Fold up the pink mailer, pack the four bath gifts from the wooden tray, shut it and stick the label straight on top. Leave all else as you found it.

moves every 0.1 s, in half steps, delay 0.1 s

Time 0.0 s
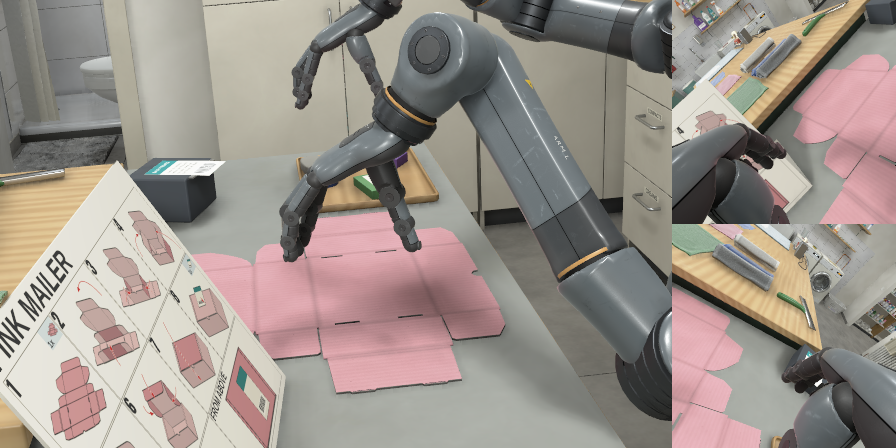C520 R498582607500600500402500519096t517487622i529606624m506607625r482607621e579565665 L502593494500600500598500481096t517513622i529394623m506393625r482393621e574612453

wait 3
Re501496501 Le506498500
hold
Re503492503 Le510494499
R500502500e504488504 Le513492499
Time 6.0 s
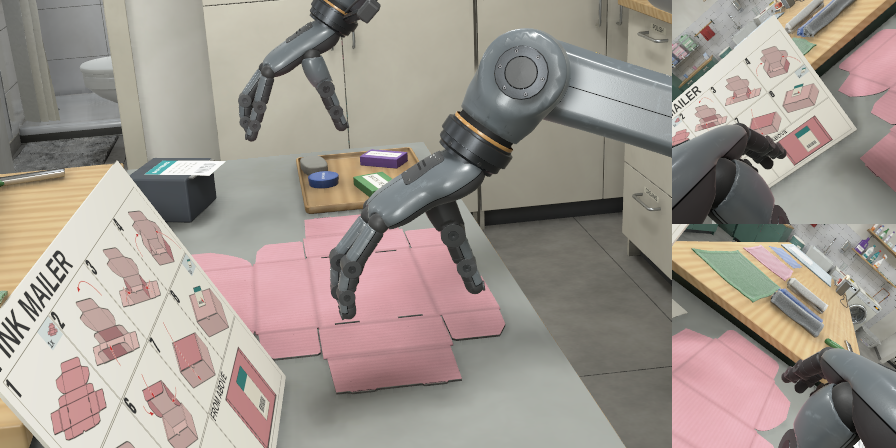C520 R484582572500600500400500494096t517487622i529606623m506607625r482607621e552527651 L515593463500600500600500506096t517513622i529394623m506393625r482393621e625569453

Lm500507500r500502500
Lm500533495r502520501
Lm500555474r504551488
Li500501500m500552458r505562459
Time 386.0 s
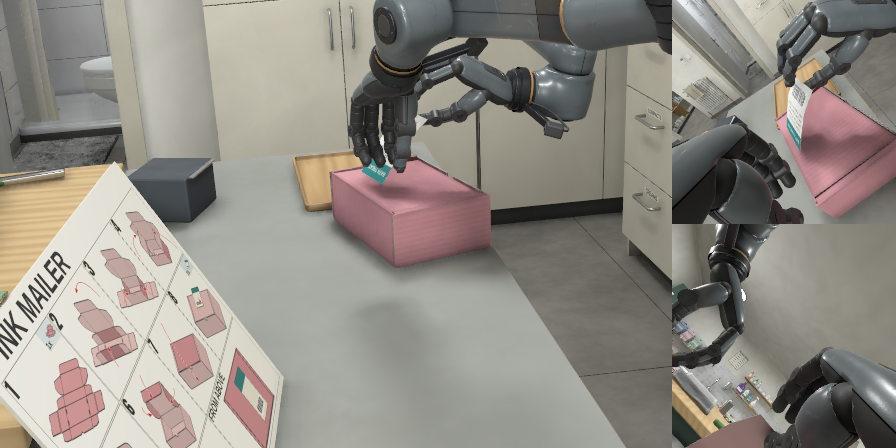C520 R526587604410544502456412481019t517528623i525564624m506564624r486564620e569554692 L515593566500600500538500408020t517472623i525435625m506435625r486435621e583535479

Rt499500500
hold
hold
R500506500
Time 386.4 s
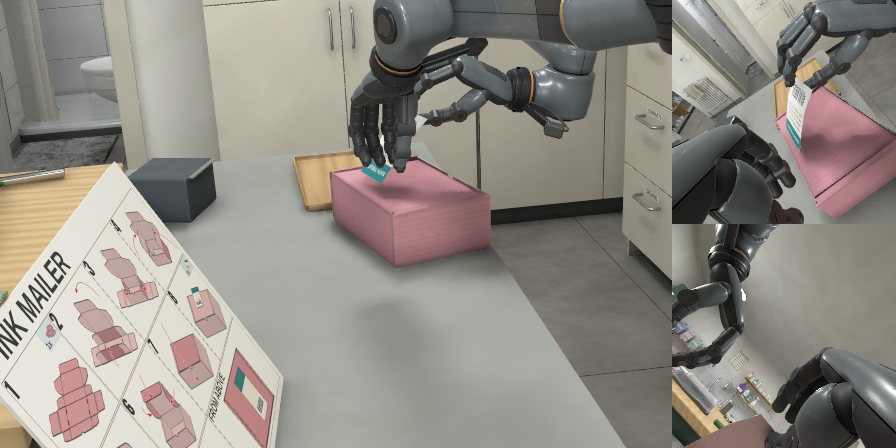C520 R527587604410544502456412481019t516528623i525564624m506564624r486564620e569554692 L515593566500600500538500408020t517472623i525435625m506435625r486435621e583535479

R499514501
R497520500
R497520500
R503520503
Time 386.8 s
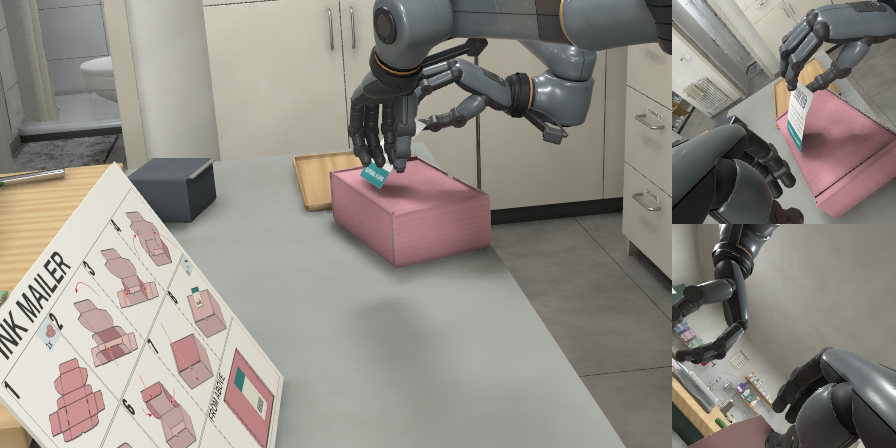C520 R526590604410544502456412481019t516528623i525564624m506564624r486564620e569555692 L515593566500600500538500408020t517472623i525435625m506435625r486435621e583535479

R510520505t501500500
R514520506
R514518506e518512505
R514518506e522514506
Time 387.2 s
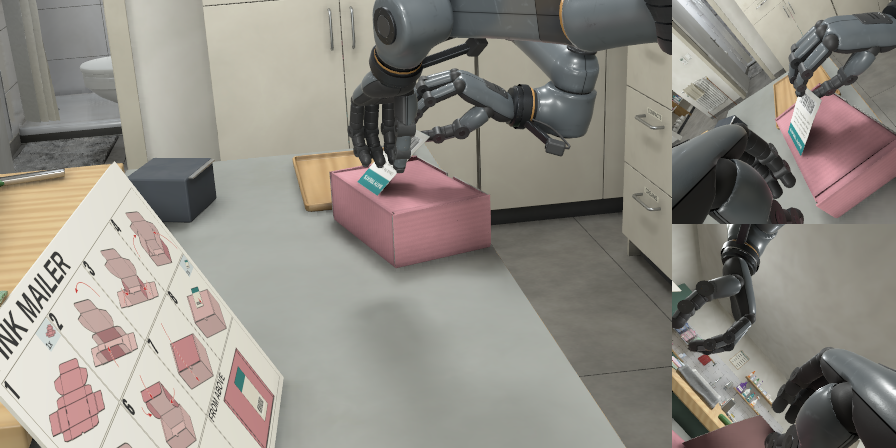C520 R528594605410544502456412481019t517528623i525564624m506564624r486564620e571556692 L515593566500600500538500408020t517472623i525435625m506435625r486435621e583535479

R514520506t500500501e524514505
R513520505e520512504
R510520505
R508518503
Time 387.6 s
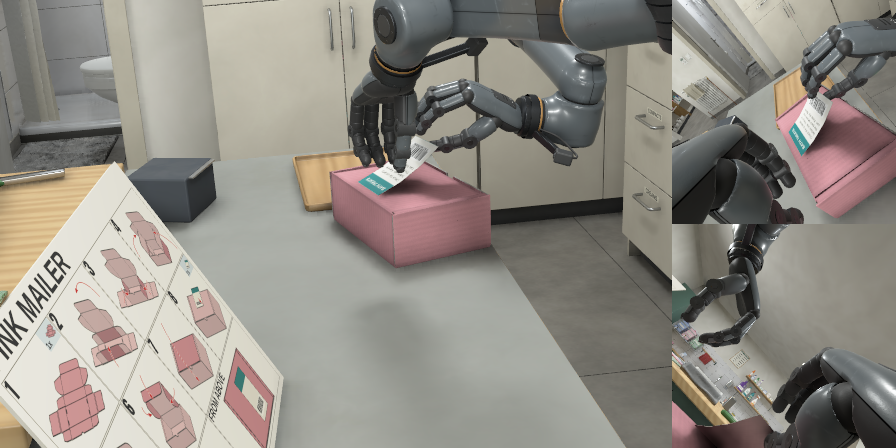C520 R531599606410544502456412481019t517528624i525564624m506564624r486564620e576559692 L515593566500600500538500408020t517472623i525435625m506435625r486435621e583534479

R508518503
R506516503
R504514502t500499499
R504514502
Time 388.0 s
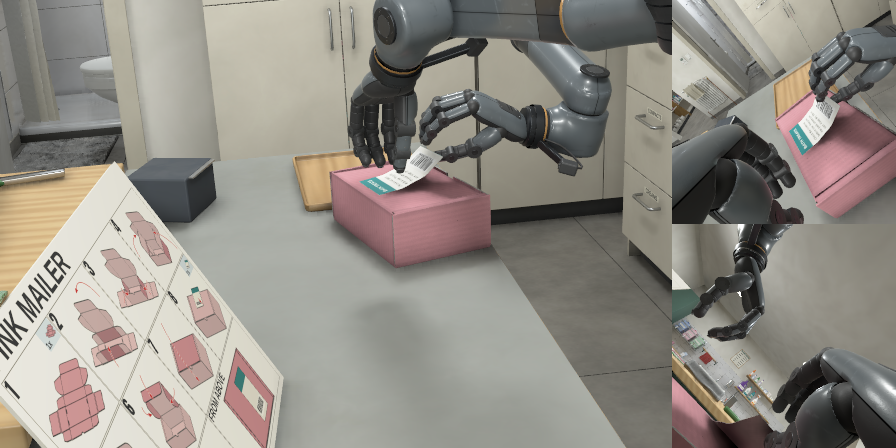C520 R532603607410544502456412481019t517528624i525564624m506564624r486564620e577561692 L515593566500600500538500408020t517472623i525435625m506435625r486435621e583535479

R506512503
R504508502
hold
hold
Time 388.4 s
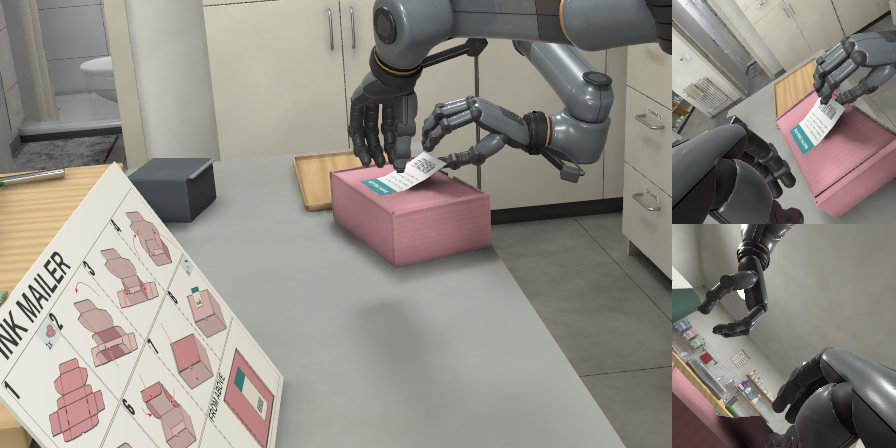C520 R533605608410544502456412481020t517527623i525564624m506564624r486564620e578562692 L515593566500600500538500408020t517472623i525435625m506435625r486435621e583535479

hold
hold
hold
Rt499501500
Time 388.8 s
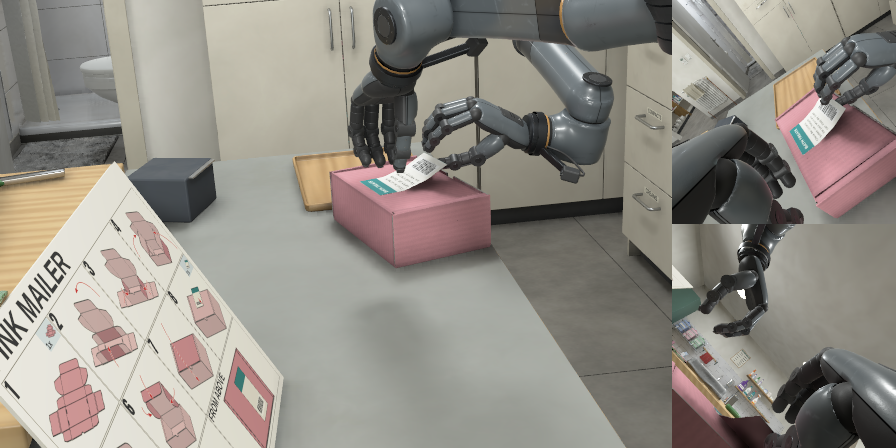C520 R533605607410545502456412481020t517527623i525564624m506564624r486564620e578562692 L515593566500600500538500408020t517472623i525435625m506435625r486435621e583535479

R501500501
hold
Rt500501501
hold
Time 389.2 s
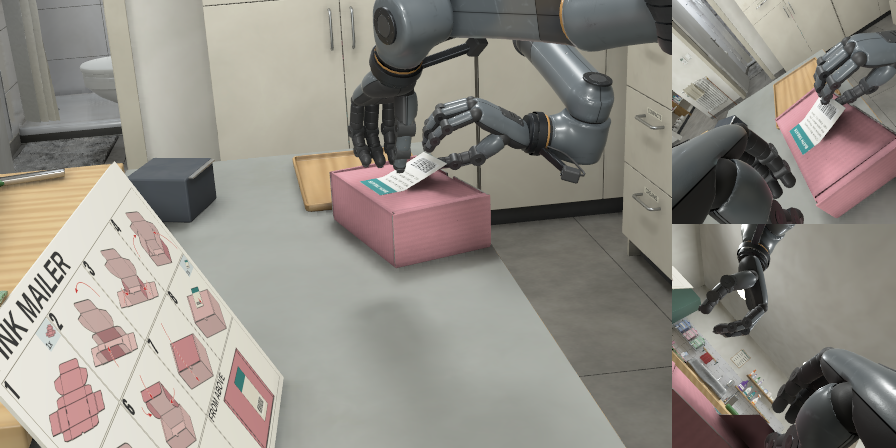C520 R533605608410545502456412481019t517528623i525564624m506564624r486564620e578562692 L515593566500600500538500408020t517472623i525435625m506435625r486435621e583535479

hold
hold
Rt499499500
L500502506
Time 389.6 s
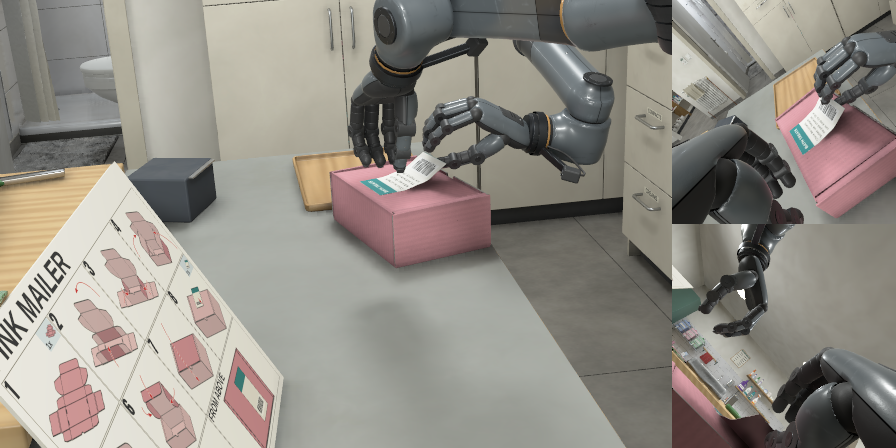C520 R533605608411545502456412481018t517529624i525564624m506564624r486564620e578562692 L515593566500600500538500408020t517472623i525435625m506435625r486435621e583535479

L500506527501500499500
L501512548
Rt500499499 L502516567503500497500
L503520577503500497500
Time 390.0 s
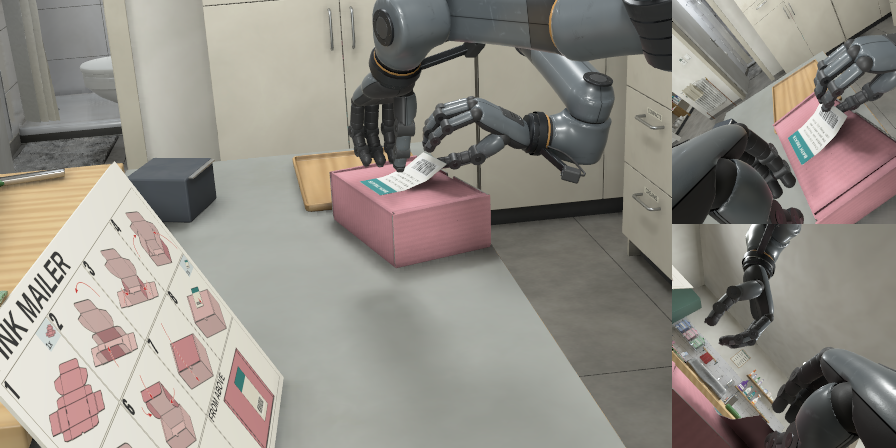C520 R533605608411545502456412481019t517528624i525564624m506564624r486564620e578562692 L516595573501600501538500408020t517472623i525435625m506435625r486435621e581538481

L503522582503500497500
L503520582504500499500e466534548
L506520582
L504522575503500500500
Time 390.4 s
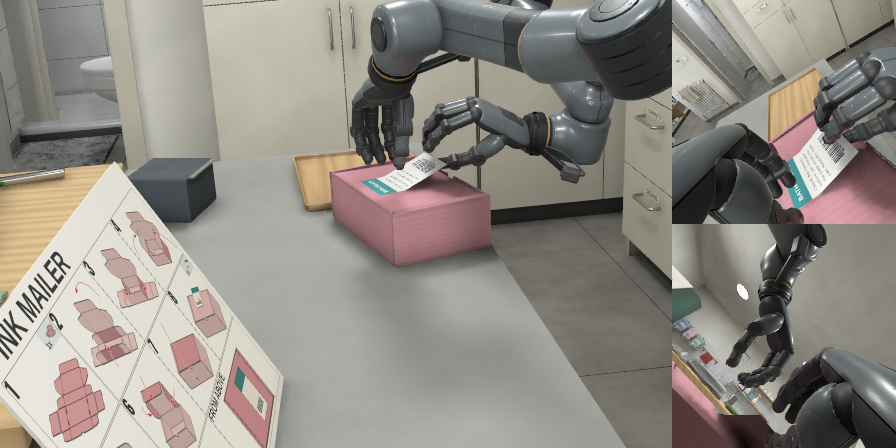C520 R533605608411545502456412481019t517527623i525564624m506564624r486564620e578562692 L516599591503600503538502408020t517472623i525435625m506435625r486435621e573546492

L504528560
L503532541503500500500
Rt499500500 L505534520
Rt499500501 L504532504
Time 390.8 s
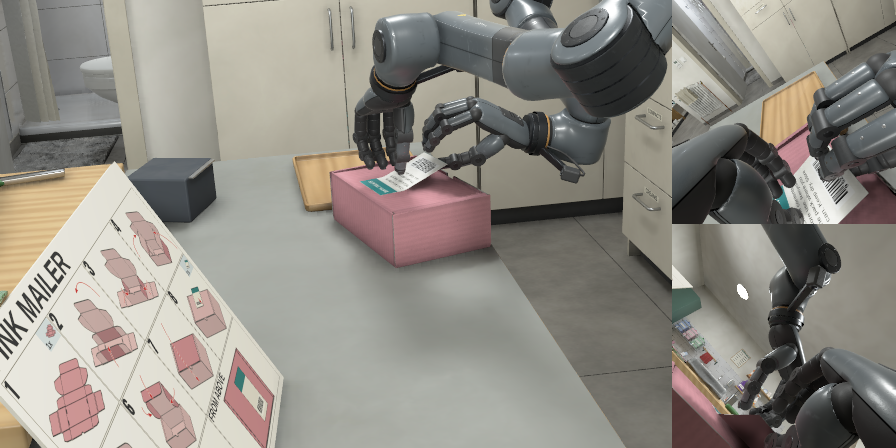C520 R533605608411545502456412481019t517527623i525564624m506564624r486564620e578562692 L517606603504600505538503408020t517472623i525435625m506435625r486435621e569553502

L503524500
L500514500
L500512500
L500512500
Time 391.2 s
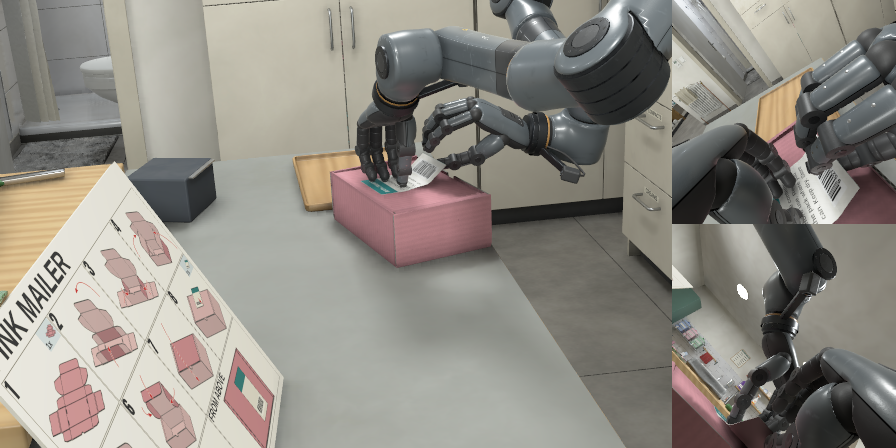C520 R533605608410545502456412481020t517526624i525564624m506564624r486564620e578562692 L517610603503600505538503408020t517471623i525435625m506435625r486435621e570555503

Rt500502499
hold
hold
Rt500503499 Lt499500501
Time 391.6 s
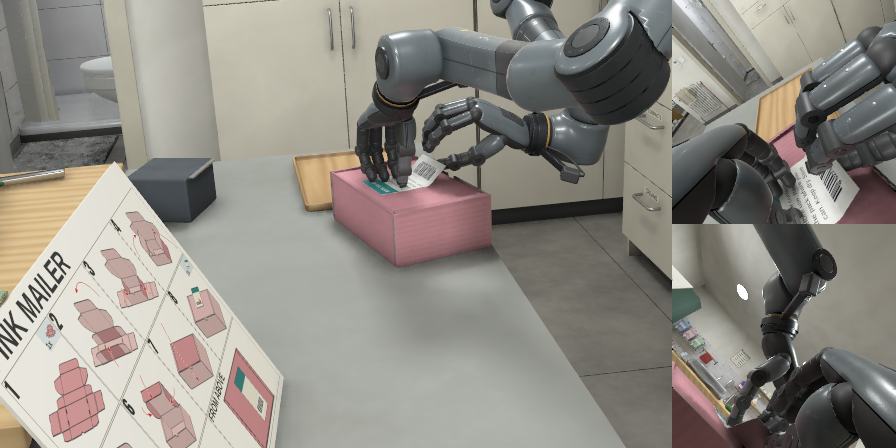C520 R533605608410544502456412481021t517526624i525564624m506564624r486564620e578562692 L517610604503600505538503408020t517472623i525435625m506435625r486435621e570555503

hold
hold
L500512497t499500500
Rt500503499 L500514497
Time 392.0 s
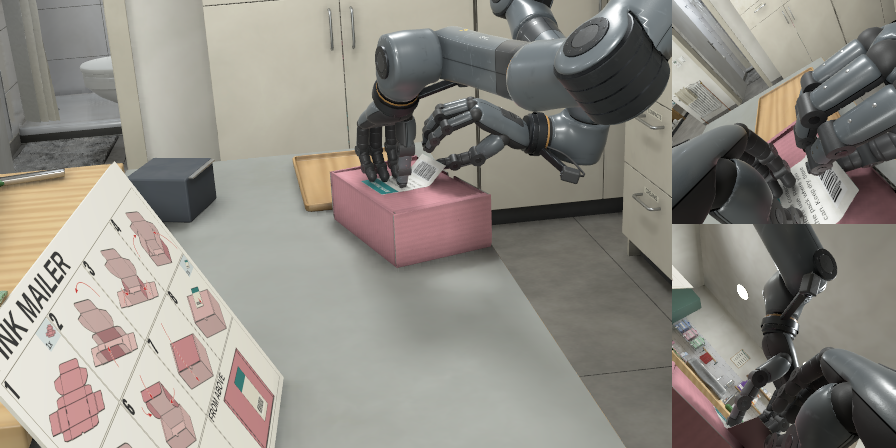C520 R533605608410544502456412481020t517527624i525564624m506564624r486564620e578562692 L517610604503600505538503408020t517471624i525435625m506435625r486435621e570555503

L500516497
L501518499
R504498502
R507500502t500503500
R508500503t500503500 Lt499499500
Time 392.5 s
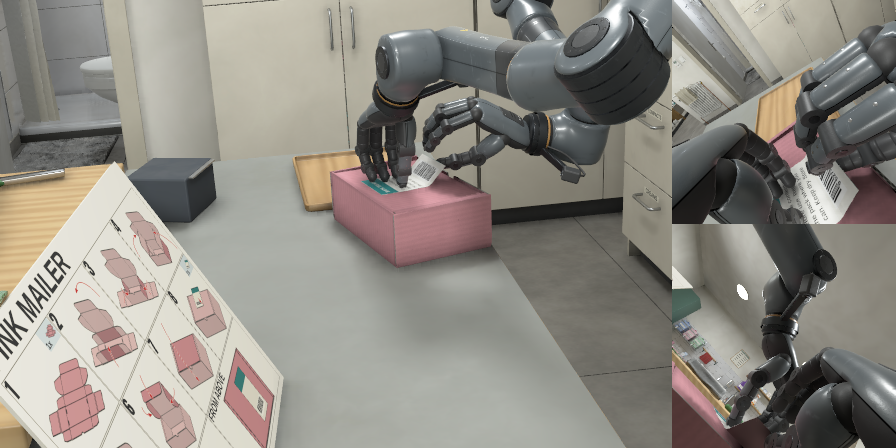C520 R534605608410544502456412481020t517527624i525564624m506564624r486564620e578562692 L517610604503600505538503408020t517472624i525435625m506435625r486435621e570555503

R507500504
R507500504 Lm500499500
R505502506e514504506
R504502504e521506508
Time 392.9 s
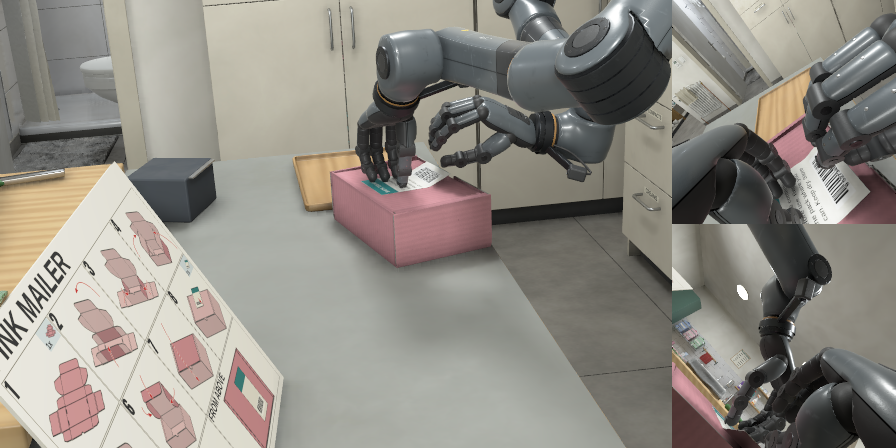C520 R536605608410544502456412481017t517530624i525564624m506564624r486564620e580562692 L517610604503600505538503408020t517472624i525435625m506435624r486435621e570555503

R504502504e520506506
R503500503
hold
hold
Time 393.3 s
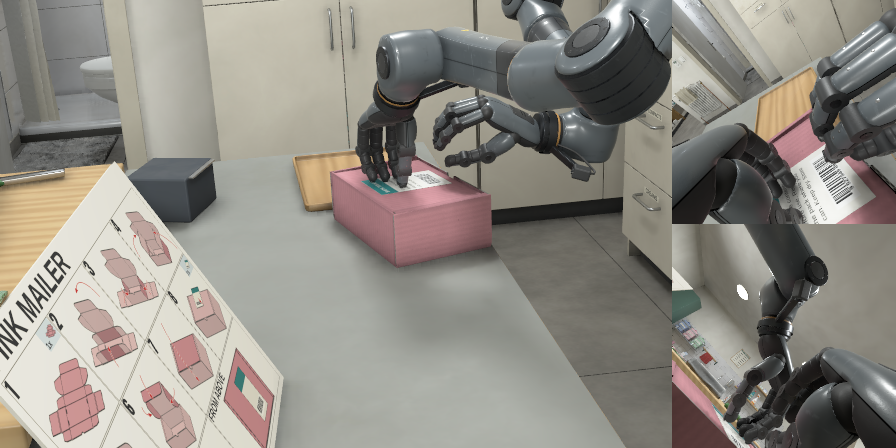C520 R538605609410544502456412481017t517530624i525564624m506564624r486564620e583563694 L517610604503600504538503408020t516472623i525435625m506435624r486435621e570555503

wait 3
R496502501
R493504501
hold
R497500500
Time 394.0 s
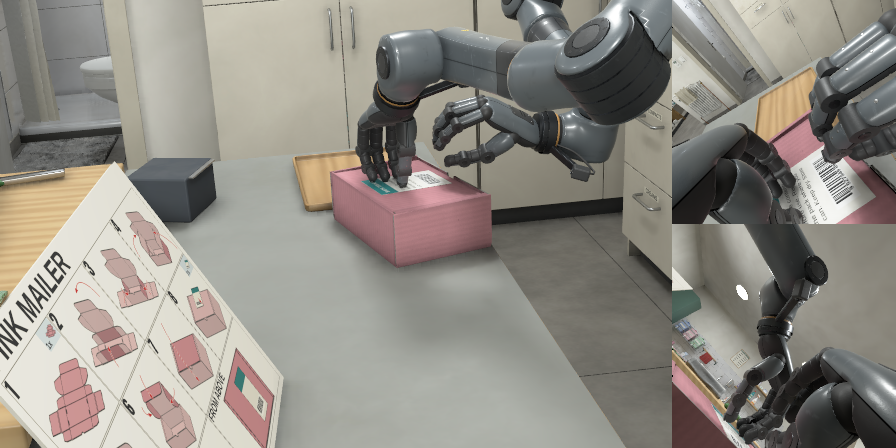C520 R537605609410544502456412481017t517530624i525564624m506564624r486564620e583563694 L517610604503600504538503408020t516472623i525435625m506435624r486435621e570555503

hold
R499498501 Lt500502501i500497500m500496501r500497500
R498484507 L500514497t500509501i501492500m500489501r499492500
R498468515 L500512497t500517500i501487500m500486500r499487500
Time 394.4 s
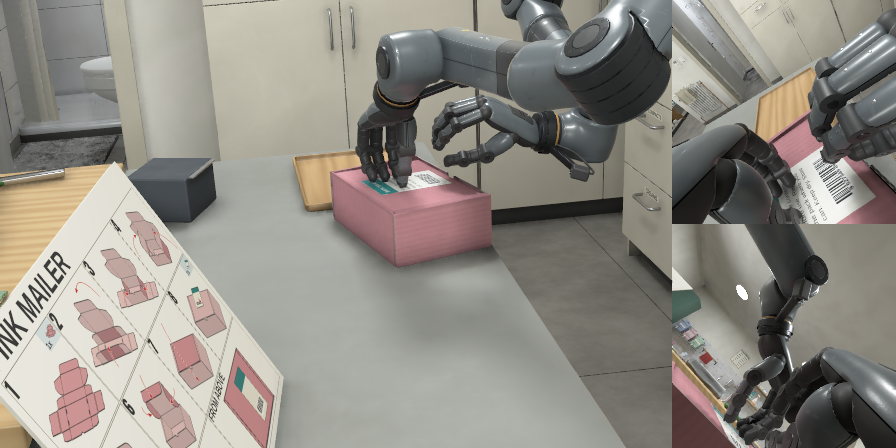C520 R537605609410544502456412481017t517530624i525564624m506564624r486564620e583563694 L517610604503600504538503408021t516472623i525434625m506435624r486434621e570555503

R492458529497496497500 L500510497t500521500i501488500m500484500r499489500
R486454546492490494500 Lt500522500m500484500r499493500
R475460567486482491500 Lt500518499m500488499
R466470584483478491500e506380577 Lt500514499m500493499
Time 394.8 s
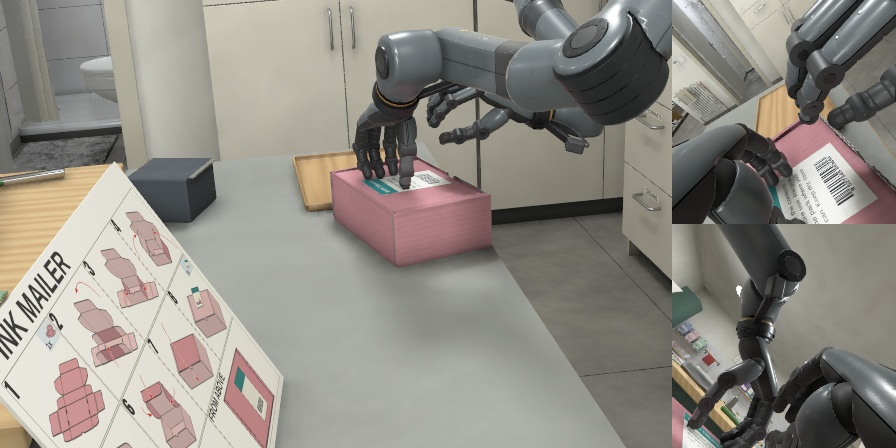C520 R536597616412547498454413482017t517530624i525564624m506564624r486564620e583554703 L517610604503600505538503408049t517484623i526421625m506418624r485421621e570555503

R459474588485478490500e513374564 Lm500501500r500499500
R455476586486482488500e524384549 L500508494t500506500m500507501
R453476585492488491500e529402534 L500508494t500503501m500508501
R452476580497494494500e530418524 Lt500501501i500502500m500501501
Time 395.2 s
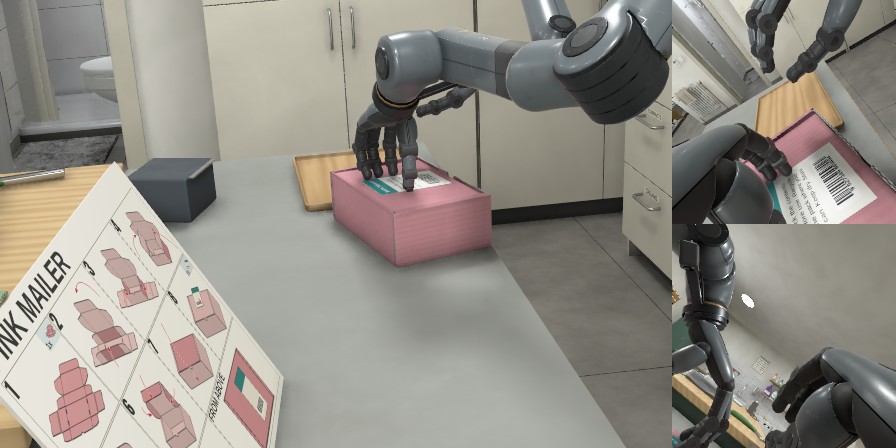C520 R527591634418553478449415484017t517530624i525564624m506564624r486564620e586528717 L517611604503600505538503408061t517494623i527420625m506413624r484420621e570555503

R452478575499498496500e525432515 Lt500483500i499510499m500503500
R454482568502500496500 Lt502469496i499516497m500506499
R461486555502502496500 Lt502463493i499517496m500510498
R472488543 Lt500501500i501491501m500503500
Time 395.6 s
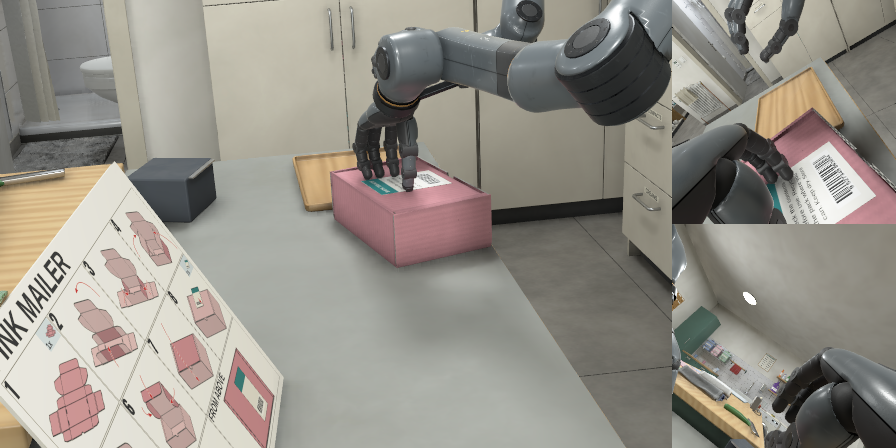C520 R517586651421556475446417483017t517530624i525564624m506564624r486564620e592512721 L517611603503600505538503408046t517485623i526429624m506417624r484420621e570555503

R484494526 Lt499512501m500500501
Lt499519502m500498502
Lt499519502m500497502
Lt499518501m500497502
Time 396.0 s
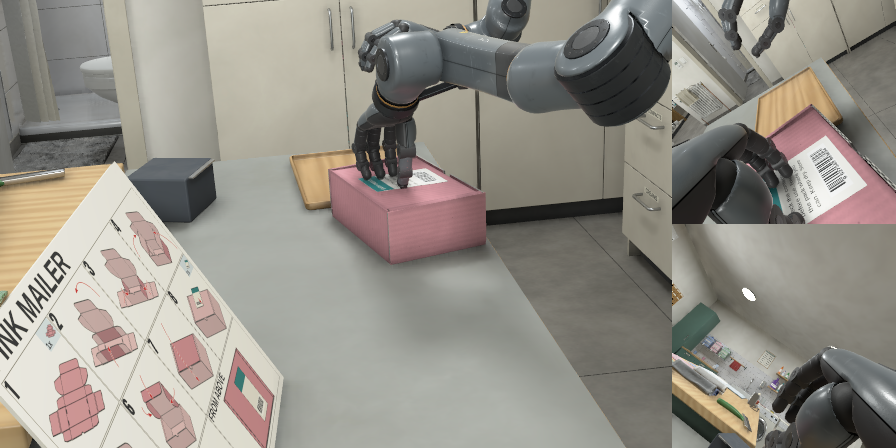C520 R513584657422557476445418484017t517530624i525564624m506564624r486564620e594508721 L517611604503600505538504408040t517478623i526421625m506422624r484420621e570556503

Lt500514500m500497501
Lm500497501
R499502499
R500502497 Lt500502500
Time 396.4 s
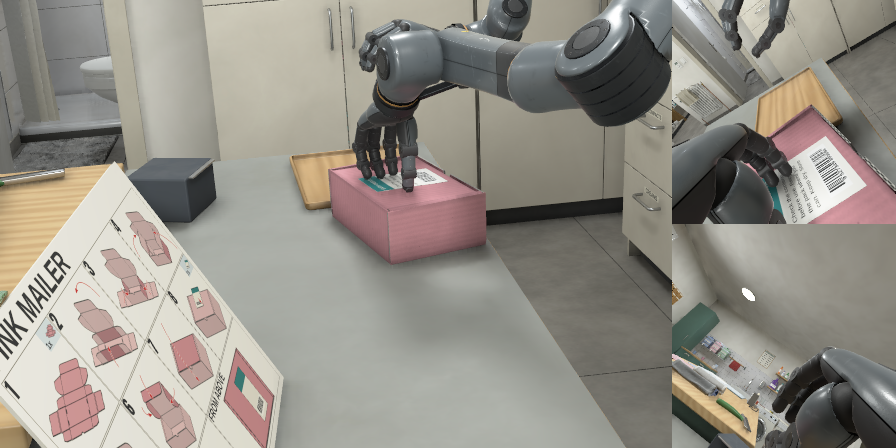C520 R514584657421557476445418484017t517530624i525564624m506564624r486564620e594508721 L517611604503600505538504408057t517494624i527420625m506420625r484420621e570556503

Lt500499500
Lt500497500
Lt500496500
Lt500494500
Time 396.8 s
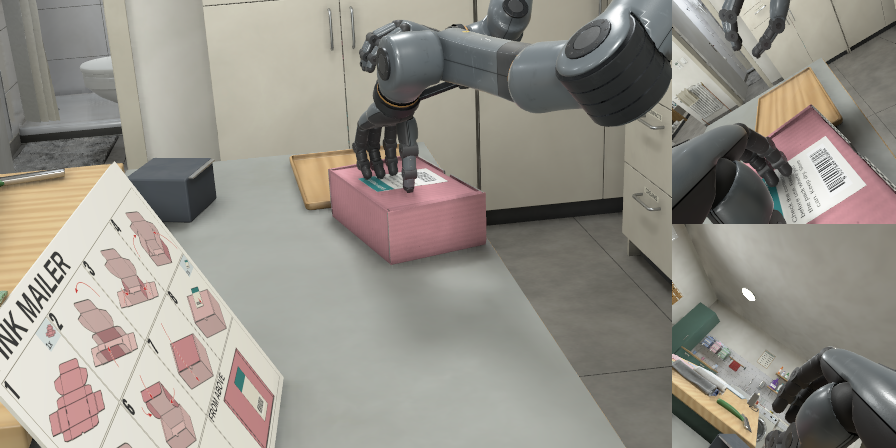C520 R514584656421557476446418484017t517530624i525564624m506564624r486564620e594508721 L517611604503600505538504408058t517494623i527420625m506420625r484420621e570556503

L501504499t500494500i500505500m500505500r500505500
L501492499t500488500
L507486507t500488500i499505500r500505500
L518484519499502499500t500495500i500505500m500505500r500504500
L527492526t500496500r500503500
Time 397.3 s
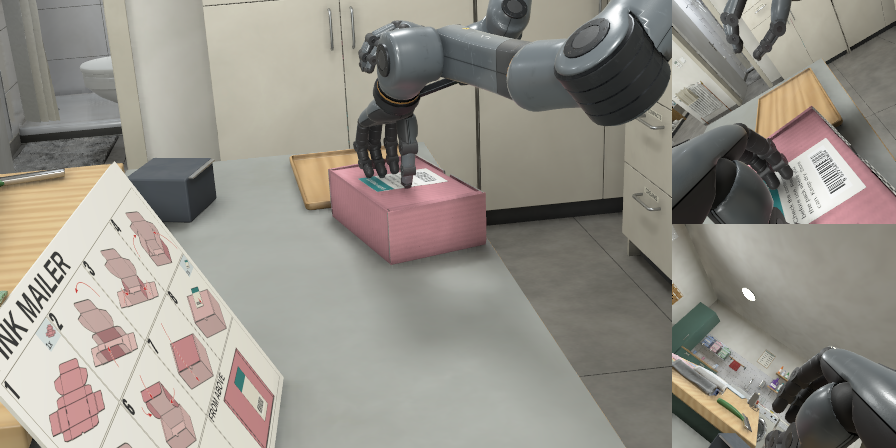C520 R513585656421557476445418484017t517530624i525564624m506564624r486564620e594508721 L518609604503600505538503408043t517484623i526425625m506424625r485424621e570555503

L525500526500502500500t500499500m500501500
L518508519t501489499i500506499m500503499r500501500
L510514507t500501500i500500499m500501500
L503516500t500494499i500503499m500503499
